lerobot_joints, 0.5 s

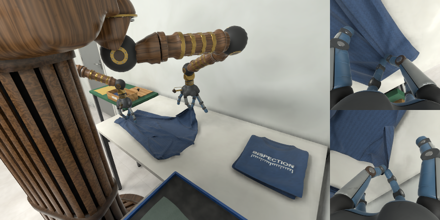R joints 60 92 -117 105 80 -62 73, 643 -384 140, 6 -3 -100, 91 -42 7, 0, tips 0 -8 181, 115 0 177, 0 10 180, -126 0 173. L joints 39 78 -120 107 68 -66 49, 575 134 37, 0 0 -100, -90 44 0, 0, tips 0 11 181, 115 0 177, 0 -6 182, -116 0 177. Torso joints 440. Base. Camera -422 -579 694, 83 31 -47, 31 -95 -8
{"right_j1.pos": 60.1, "right_j2.pos": 91.6, "right_j3.pos": -116.9, "right_j4.pos": 105.3, "right_j5.pos": 79.6, "right_j6.pos": -62.4, "right_j7.pos": 72.8, "right_grip.pos": 0, "right_thumb_x.pos": 0.0, "right_thumb_y.pos": -8.1, "right_thumb_z.pos": 180.6, "right_index_x.pos": 115.3, "right_index_y.pos": 0.0, "right_index_z.pos": 177.0, "right_middle_x.pos": 0.1, "right_middle_y.pos": 10.4, "right_middle_z.pos": 179.8, "right_ring_x.pos": -126.4, "right_ring_y.pos": 0.0, "right_ring_z.pos": 172.8, "left_j1.pos": 39.0, "left_j2.pos": 77.7, "left_j3.pos": -119.6, "left_j4.pos": 106.6, "left_j5.pos": 67.7, "left_j6.pos": -66.1, "left_j7.pos": 49.3, "left_grip.pos": 0, "left_thumb_x.pos": 0.0, "left_thumb_y.pos": 11.2, "left_thumb_z.pos": 181.4, "left_index_x.pos": 115.1, "left_index_y.pos": 0.0, "left_index_z.pos": 176.9, "left_middle_x.pos": -0.4, "left_middle_y.pos": -6.2, "left_middle_z.pos": 182.2, "left_ring_x.pos": -115.9, "left_ring_y.pos": 0.0, "left_ring_z.pos": 177.0, "t1.pos": 440.2, "forward.pos": 0.0, "left.pos": 0.0, "turn_left.pos": 0.0}

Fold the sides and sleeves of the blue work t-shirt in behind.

{"right_j1.pos": 57.5, "right_j2.pos": 88.0, "right_j3.pos": -118.7, "right_j4.pos": 97.1, "right_j5.pos": 78.0, "right_j6.pos": -60.0, "right_j7.pos": 70.7, "right_grip.pos": 0, "right_thumb_x.pos": 0.0, "right_thumb_y.pos": 19.4, "right_thumb_z.pos": 161.7, "right_index_x.pos": 116.0, "right_index_y.pos": 0.0, "right_index_z.pos": 176.9, "right_middle_x.pos": 0.0, "right_middle_y.pos": -26.3, "right_middle_z.pos": 152.8, "right_ring_x.pos": -129.7, "right_ring_y.pos": 0.0, "right_ring_z.pos": 170.5, "left_j1.pos": 38.5, "left_j2.pos": 77.2, "left_j3.pos": -119.7, "left_j4.pos": 105.5, "left_j5.pos": 67.5, "left_j6.pos": -65.8, "left_j7.pos": 48.9, "left_grip.pos": 0, "left_thumb_x.pos": 0.0, "left_thumb_y.pos": -18.5, "left_thumb_z.pos": 161.5, "left_index_x.pos": 115.9, "left_index_y.pos": 0.0, "left_index_z.pos": 177.0, "left_middle_x.pos": -0.2, "left_middle_y.pos": 34.2, "left_middle_z.pos": 153.4, "left_ring_x.pos": -115.8, "left_ring_y.pos": 0.0, "left_ring_z.pos": 177.0, "t1.pos": 440.8, "forward.pos": 0.0, "left.pos": 0.0, "turn_left.pos": 0.0}
